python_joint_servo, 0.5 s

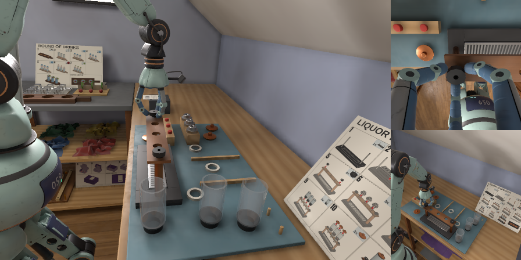R joints -18 11 121 -3 42 141, 363 124 171, 0 0 -100, -50 -86 0, 33, tips 0 -24 146, 21 12 146, -22 12 146. Torso joints 284. Base. Camera 328 -634 449, 21 89 -41, 98 -20 7
arm.servo_j([-0.322, 0.184, 2.114, -0.053, 0.726, 2.456])
arm.gripper.move(0.033)
arm.move_thumb(0.000, -0.024, 0.146)
arm.move_index(0.021, 0.012, 0.146)
arm.move_middle(-0.022, 0.012, 0.146)
torso.move(0.284)
base.move(0.000, 0.000, 0.000)

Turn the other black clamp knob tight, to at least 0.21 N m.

arm.servo_j([-0.324, 0.182, 2.112, -0.058, 0.730, 1.322])
arm.gripper.move(0.038)
arm.move_thumb(0.000, -0.027, 0.146)
arm.move_index(0.023, 0.013, 0.146)
arm.move_middle(-0.023, 0.013, 0.146)
